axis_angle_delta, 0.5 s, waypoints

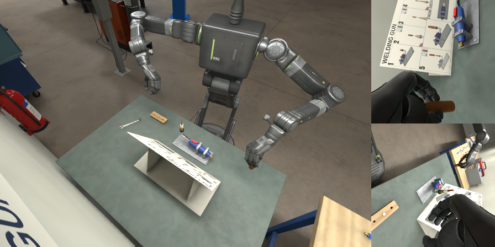R 331 -308 242, 42 -11 -90, 1 99 -12, 29, tips 15 25 124, 21 69 125, 3 68 125, -13 68 121, -27 71 110. L 461 300 154, 34 24 -91, -56 83 1, 17, tips 15 -28 124, 22 -60 126, 4 -61 126, -12 -54 122, -28 -56 110. Base. Camera 916 159 878, -57 -25 -79, -42 91 1

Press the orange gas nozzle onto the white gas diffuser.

right position: 0.0 0.0 0.0; gripper: 2.9; thumb: 0.0 -0.1 0.0; index: 0.0 0.0 0.0; middle: 0.0 0.1 0.0; little: 0.0 -0.1 0.0
left position: -2.2 -17.9 9.7; rotation: 0.02 0.01 -1.00 26.3; gripper: 0.2; thumb: 0.1 -0.7 -0.2; index: -0.1 0.4 -0.1; middle: 0.0 0.3 -0.1; ring: 0.0 0.0 0.0; little: 0.0 0.0 0.0
base: 0.0 0.0 0.0
